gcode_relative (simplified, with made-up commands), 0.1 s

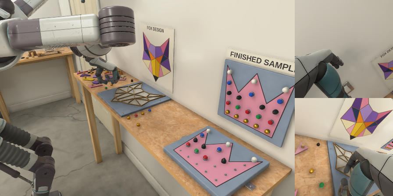R 531 -93 891, 0 0 -100, 87 -50 0, 7, tips 24 39 133, 26 78 135, 9 55 93. L 561 94 1345, 36 4 -93, -93 1 -36, 119, tips 22 14 152, 30 -130 154, 6 -130 154. Base. Camera 249 -1147 1346, 39 80 -46, 89 -45 -3

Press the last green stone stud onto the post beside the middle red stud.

T1 G91 G1 X-2.2 Y13.9 Z-1.9 A0.0 B0.0 C0.0 S6.6
